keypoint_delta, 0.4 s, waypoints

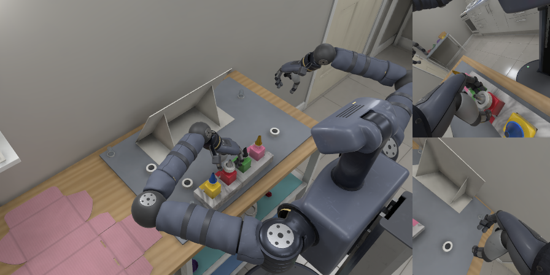R 320 872 1063, 0 100 0, -74 -1 67, 40, tips 14 19 124, 24 74 125, 6 74 125, -10 40 66, -21 39 59. L 88 995 767, 0 100 0, -94 0 -34, 46, tips 16 -15 124, 24 -76 125, 6 -77 125, -10 -41 60, -22 -40 54. Base. Camera 1985, 0 74 67, 100 -1 0

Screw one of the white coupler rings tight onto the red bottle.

R501500501497500502502501495t500500500i500500500m500500501r500500500l500500500 L501500499525500465479499538t499499500i500500500m500500500r500502505l501501505
